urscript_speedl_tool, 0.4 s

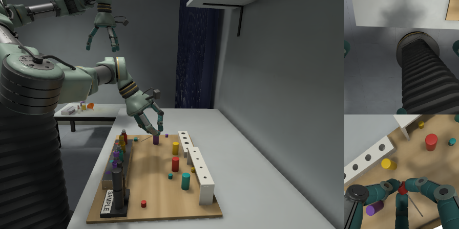R -41 287 649, 55 84 0, -72 47 -51, 10, tips 0 -13 146, 12 7 146, -11 7 146. L -302 39 1012, 0 100 0, 61 0 -79, 142, tips 0 82 147, 71 -41 147, -71 -41 147. Base. Camera 400, 1 33 94, 100 -4 0

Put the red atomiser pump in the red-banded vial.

speedl(in_tool([-0.049, 0.002, -0.157, 0.93, 0.66, 0.04]), a=5) # right
rq_move(255) # right
set_thumb([0.000, 0.000, 0.000]) # right
set_index([0.000, 0.000, 0.000]) # right
set_middle([-0.001, -0.003, 0.002]) # right
speedl(in_tool([0.001, 0.000, 0.000, 0.00, 0.00, 0.00]), a=5) # left
rq_move(0) # left
set_thumb([0.000, 0.000, 0.000]) # left
set_index([0.000, 0.000, 0.000]) # left
set_middle([0.000, 0.000, 0.000]) # left
set_base([0.000, 0.000, 0.000])
